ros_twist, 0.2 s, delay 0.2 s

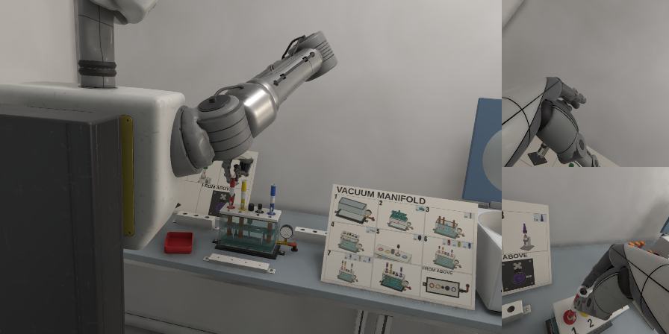R 561 -188 1044, 25 16 -96, 63 -77 4, 3, tips 16 37 135, 17 64 136, 7 48 75, -11 44 66. L 599 101 1222, 54 -83 -16, -81 -45 -38, 104, tips 9 10 133, 25 -112 135, 7 -113 135, -11 -113 131. Base. Camera -620 -364 1416, 96 10 -27, 12 -99 7

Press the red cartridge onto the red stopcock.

right_twist: {linear: {x: 0.000, y: 0.000, z: 0.000}, angular: {x: 0.00, y: 0.00, z: 0.00}}
right_gripper: {position: 0.000}
right_thumb: {thumb_x: 0.000, thumb_y: 0.000, thumb_z: 0.000}
right_index: {index_x: 0.000, index_y: 0.000, index_z: 0.000}
right_middle: {middle_x: 0.000, middle_y: 0.000, middle_z: 0.000}
right_ring: {ring_x: 0.000, ring_y: 0.000, ring_z: 0.000}
left_twist: {linear: {x: 0.000, y: 0.000, z: 0.000}, angular: {x: 0.00, y: 0.00, z: 0.00}}
left_gripper: {position: 0.104}
left_thumb: {thumb_x: 0.000, thumb_y: 0.000, thumb_z: 0.000}
left_index: {index_x: 0.000, index_y: 0.000, index_z: 0.000}
left_middle: {middle_x: 0.000, middle_y: 0.000, middle_z: 0.000}
left_ring: {ring_x: 0.000, ring_y: 0.000, ring_z: 0.000}
cmd_vel: {linear: {x: 0.000, y: 0.000}, angular: {z: 0.00}}
